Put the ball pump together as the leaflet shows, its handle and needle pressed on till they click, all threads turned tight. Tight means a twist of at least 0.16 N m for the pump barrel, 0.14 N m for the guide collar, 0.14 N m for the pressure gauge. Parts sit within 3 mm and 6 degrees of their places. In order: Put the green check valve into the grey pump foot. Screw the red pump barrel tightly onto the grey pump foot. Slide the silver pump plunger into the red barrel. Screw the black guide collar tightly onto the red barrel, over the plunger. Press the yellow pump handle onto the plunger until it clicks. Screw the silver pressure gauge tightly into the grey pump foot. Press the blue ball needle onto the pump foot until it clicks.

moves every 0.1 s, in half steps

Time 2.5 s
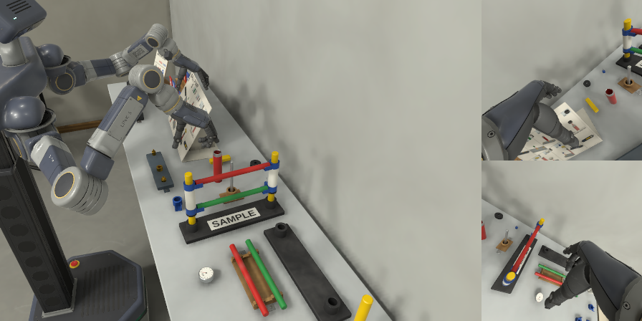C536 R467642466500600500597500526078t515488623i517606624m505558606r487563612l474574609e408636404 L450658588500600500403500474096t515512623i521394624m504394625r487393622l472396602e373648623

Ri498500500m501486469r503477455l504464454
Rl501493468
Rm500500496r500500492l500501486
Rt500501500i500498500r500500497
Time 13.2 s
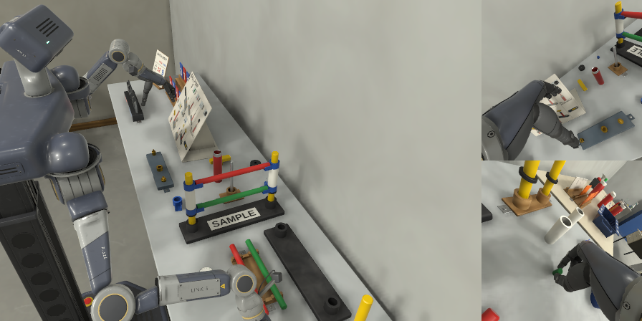C536 R520747370500600500560500420001t516535624i516559625m506544569r490541561l479540555e428688367 L417667577500600500407500462096t515512623i521394624m504394625r487393622l472396602e335667578

hold
Rm500500497r499501497l500501498
R500500500
Rm500500497l500501498
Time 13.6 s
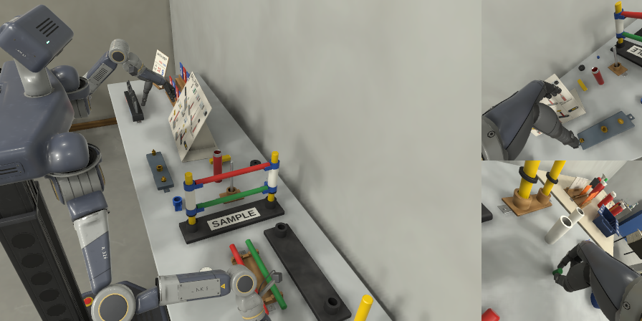C536 R520747370500600500560500420001t516535624i516559625m506544565r490541557l478541552e429688367 L417667577500600500407500462096t515512623i521394624m504394625r487393622l472396602e335667578

hold
Rm500501498r500501499l500501499
hold
hold
R498484500
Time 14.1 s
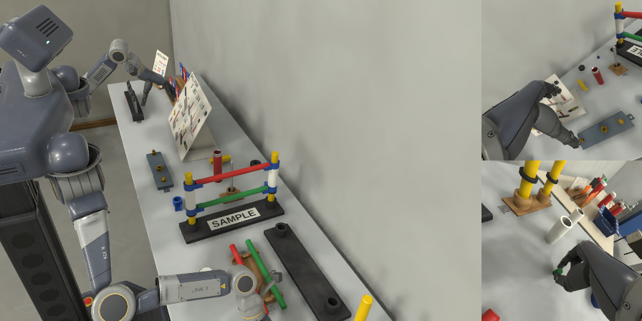C536 R520747371500600500560500420002t516535624i516559625m506545563r490542556l478542551e429688367 L417667577500600500407500462096t515512623i521394624m504394625r487393622l472396602e335667578

R492472497500498500500
R468474492500490500500
R440484492500480500500e431504475
R415488508500472500500e405508478
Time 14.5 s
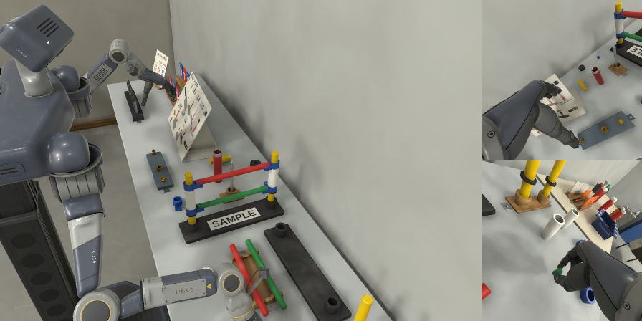C536 R511742370500600500568500427002t516535624i516559625m506545563r490542556l478542551e420688364 L418667577500600500407500462096t515512623i521394624m504394625r487393622l472396602e335667578

R404488528500466500500e395508485
R417484543500468500500e417484475 L498500500
R430484552500470500500e464422436
R434488560500470502500e497382418
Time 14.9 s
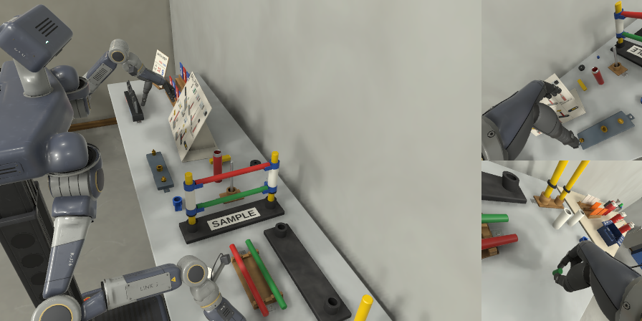C536 R494739380501600499584499446002t516535624i516559625m506545563r490542556l478542551e404682356 L417667577500600500407500462096t515512623i521394624m504394625r487393622l472396602e335667578

R429492569502468502500e510388437
R429490579502464502500e517410459
R432486586500464502500e532426472
R438486590500464500500t502511497r500501500e553432481
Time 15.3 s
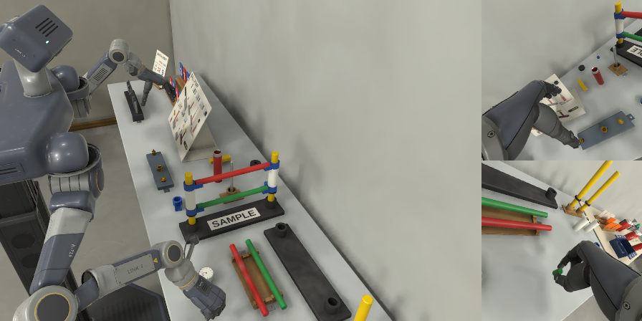C536 R479736398500600499595499469002t516535624i516559625m506545563r490542556l478542551e407662346 L417667577500600500407500462096t515512623i521394624m504394625r487393622l472396602e335667578

R440488592502464500500e569442492
R444488593502464502500e562474504
R446488593500464502500e549508513
R448488597500464500500e547528519
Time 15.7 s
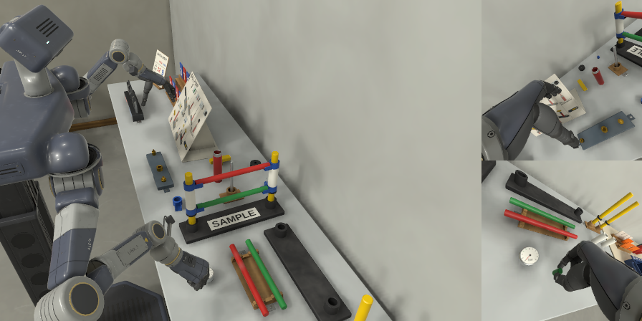C536 R467734418500600500600500496001t516536624i516560625m506545563r490543556l478542551e420657346 L418667577500600500407500462096t515512623i521394624m504394625r487393622l472396602e335667578

R448490597500464500500e552538527
R450490597500464500500e558544536
R453490599502464500500e561550546
R453490599502464502500
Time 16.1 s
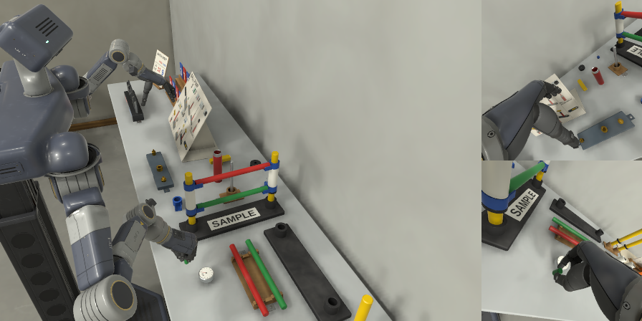C536 R456732440500600500597500524001t516536624i516560625m506545563r490543556l478542551e432666354 L417667577500600500407500462096t515512623i521394624m504394625r487393622l472396602e335667578

R455490599500464502500
R455490599500464500500
R455490599502464500500
R457490599502464500500
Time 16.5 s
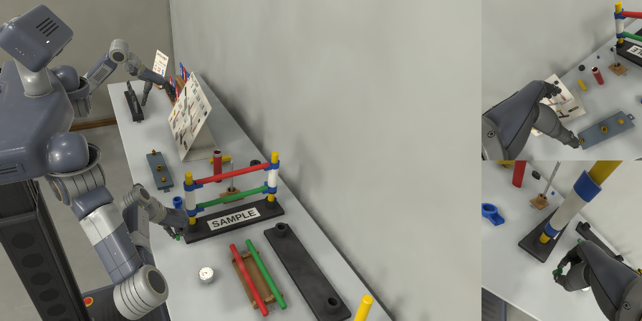C536 R447730462499600500587501550001t516536624i516560625m506545563r490543556l478542551e444680371 L417667577500600500407500462096t515512623i521394624m504394625r487393622l472396602e335667578

R459492600500464500500
R461492602500468500500e527550604
R461490602502478498500e513552611
R461490602502488498500e492556618
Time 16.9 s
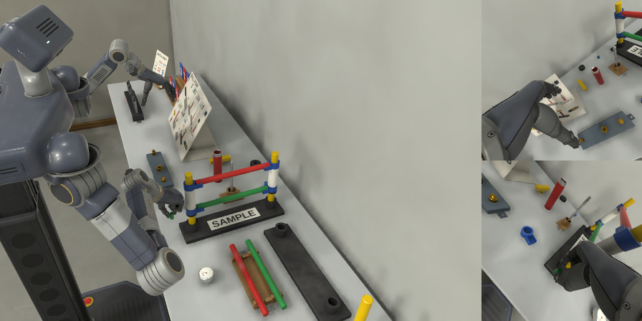C536 R438728485500600500575500566001t516536624i516560625m506545563r490543556l478542551e450692393 L417667577500600500407500462096t515512623i521394624m504394625r487393622l472396602e335667578

R461492602e480550621
R459492602e478534621
R461492602502500500500e476520617
R463494602e486502615
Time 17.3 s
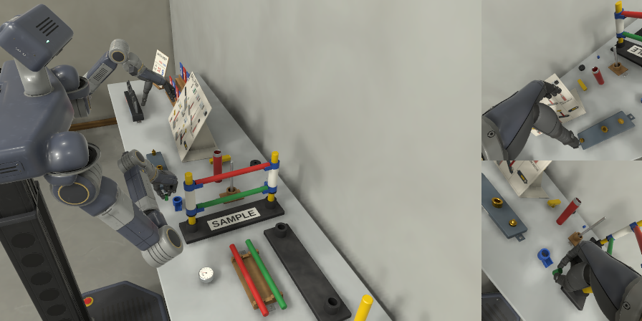C536 R431727505500600499574501567001t516536624i516560625m506545563r490543556l478542551e445700420 L417667577500600500407500462096t515512623i521394624m504394625r487393622l472396602e335666578

R465494602e498482614
R465492604e501468612
R467490604e493462608
R467490604e483460603
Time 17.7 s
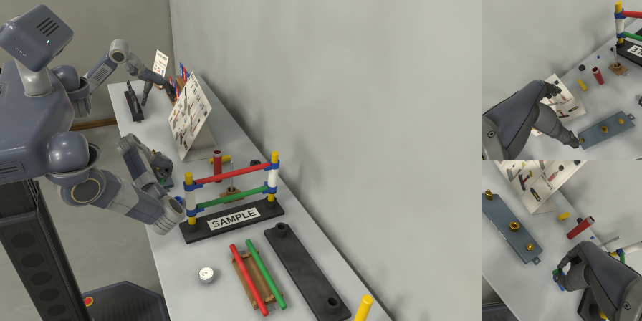C536 R422726530500600498574501567001t516536624i516560625m506545563r490543556l478542551e444694445 L417667577500600500407500462096t515512623i521394624m504394625r487393622l472396602e335666578

R467490606e476456597
R467492606e468452592
R469494606e458450587
R471496604e450448583
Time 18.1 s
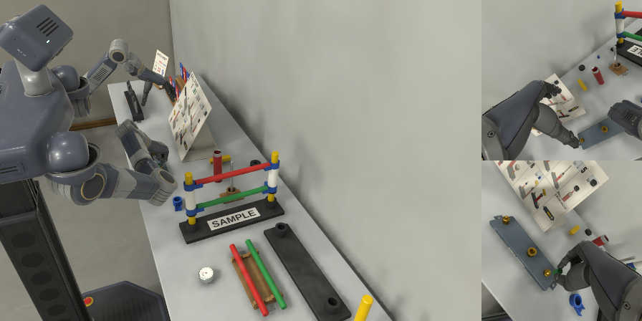C536 R416726550500600498574501567001t516536624i516560625m506545563r490543556l478542551e436685465 L417667577500600500407500462096t515512623i521394624m504394625r487393622l472396602e335666578

R473498602
R476502589
R484508565
R494516538
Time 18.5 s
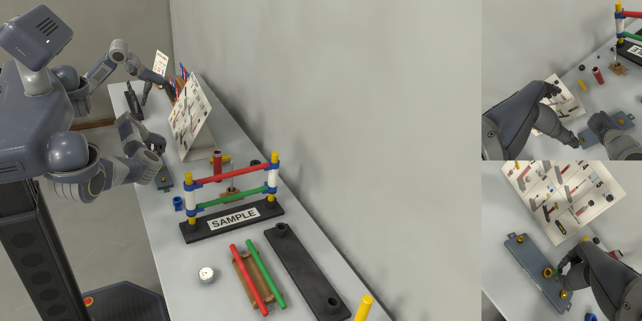C536 R410728569500600498574501567001t516536624i516560625m506545563r490543556l478542551e423675479 L417667577500600500408500462096t515512623i521394624m504394625r487393622l472396602e335666578

R501526516
R504524504
R502512498
R500500498
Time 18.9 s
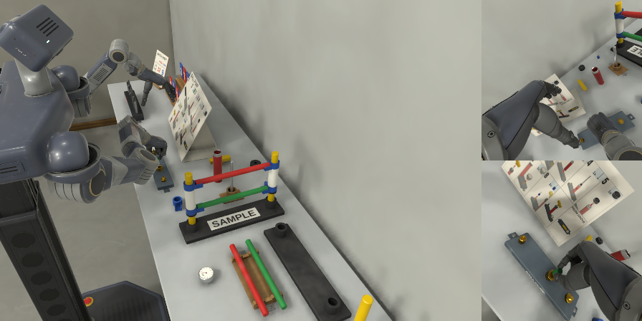C536 R410733571500600500574500567001t516536624i516560625m506545563r490543556l478542551e420675480 L417667577500600500407500462096t515512623i521394624m504394625r487393622l472396602e335666578

hold
R500496498500500500500
hold
R500498498
hold
R500502496
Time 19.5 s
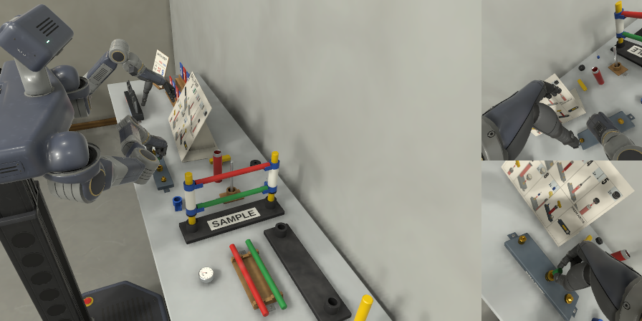C536 R410733571500600500574500567001t516536624i516560625m506545563r490543556l478542551e420675480 L417667577500600500407500462096t515512623i521394624m504394625r487393622l472396602e335666578

R504512494
R507520492
R504520494
R500516496
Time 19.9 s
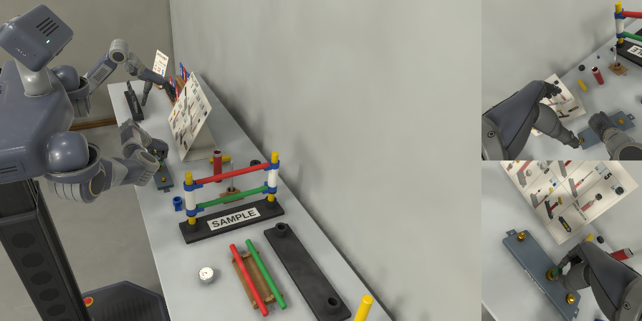C536 R412736571500600500574500567001t516536624i516560625m506545563r490543556l478542551e420677479 L417667577500600500407500462096t515512623i521394624m504394625r487393622l472396602e335666578

R498514496
R498514496
R498516498
R500512498
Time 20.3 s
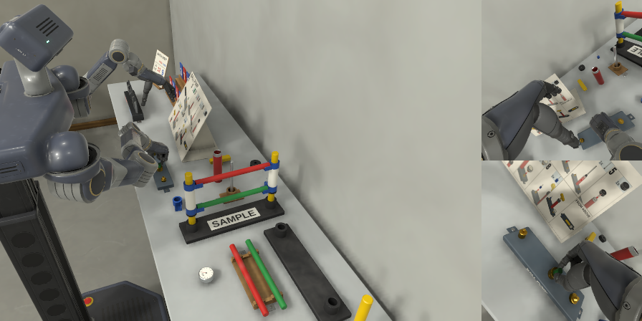C536 R411740571500600500574500567001t516536624i516560625m506545563r490543556l478542551e419677479 L417667577500600500407500462096t515512623i521394624m504394625r487393622l472396602e335666578

hold
hold
Rt501506498i501494498
Rt500501500i500499500
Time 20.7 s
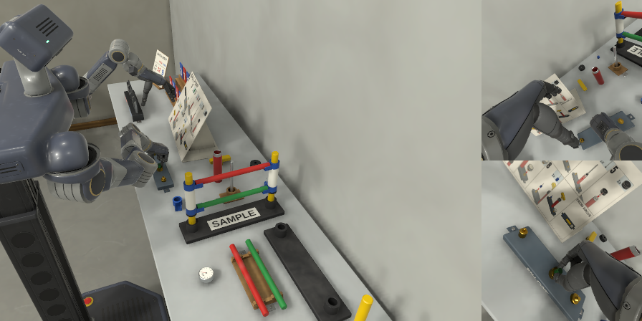C536 R411740571500600500574500567001t516536624i516559625m506545563r490543556l478542551e419678479 L417667577500600500407500462096t515512623i521394624m504394625r487393622l472396602e335666578

Rt500499500i500501500
Rt500498500i500503500
Rt500497500i500504500
Rt499492500i499507500m500500502r500499502l500499501
